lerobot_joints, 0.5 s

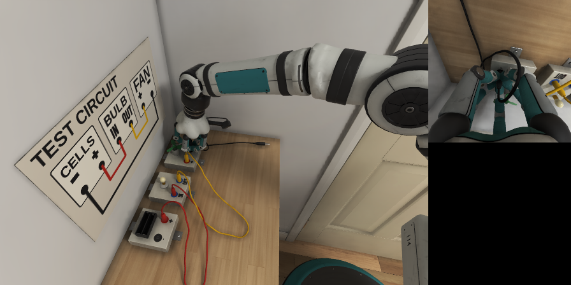R joints 8 48 64 3 58 -71, 775 -83 910, 17 2 -99, 46 88 10, 5, tips 0 -11 143, 10 -2 142, 5 9 142, -6 8 142, -10 -3 143. Torso joints 602. Camera 464 326 1452, 33 -61 -72, -88 -47 -1
{"j1.pos": 7.6, "j2.pos": 48.0, "j3.pos": 64.3, "j4.pos": 3.0, "j5.pos": 58.3, "j6.pos": -71.1, "grip.pos": 3, "thumb_x.pos": 0.0, "thumb_y.pos": -11.3, "thumb_z.pos": 143.2, "index_x.pos": 10.3, "index_y.pos": -2.2, "index_z.pos": 142.1, "middle_x.pos": 5.2, "middle_y.pos": 8.5, "middle_z.pos": 141.8, "ring_x.pos": -5.6, "ring_y.pos": 8.0, "ring_z.pos": 141.6, "little_x.pos": -10.5, "little_y.pos": -2.9, "little_z.pos": 142.8, "t1.pos": 601.9}

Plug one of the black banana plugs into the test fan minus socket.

{"j1.pos": 7.5, "j2.pos": 49.4, "j3.pos": 64.6, "j4.pos": 3.1, "j5.pos": 56.9, "j6.pos": -71.1, "grip.pos": 9, "thumb_x.pos": 0.0, "thumb_y.pos": 9.8, "thumb_z.pos": 127.7, "index_x.pos": -18.1, "index_y.pos": 6.1, "index_z.pos": 118.6, "middle_x.pos": -11.1, "middle_y.pos": -15.1, "middle_z.pos": 118.2, "ring_x.pos": 10.2, "ring_y.pos": -14.5, "ring_z.pos": 119.0, "little_x.pos": 18.9, "little_y.pos": 5.9, "little_z.pos": 118.1, "t1.pos": 601.0}
